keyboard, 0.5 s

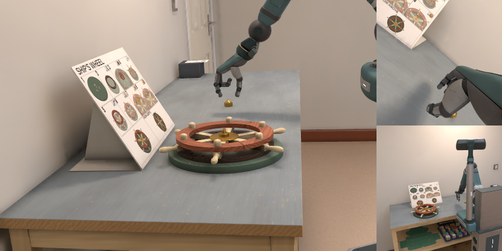R 114 345 1725, 0 100 -1, -95 0 32, 28, tips 15 17 124, 15 76 125, 6 43 74. Base. Camera 417, -2 25 97, 100 7 0

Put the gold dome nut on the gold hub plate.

> d10 f12 w99 e10 x1
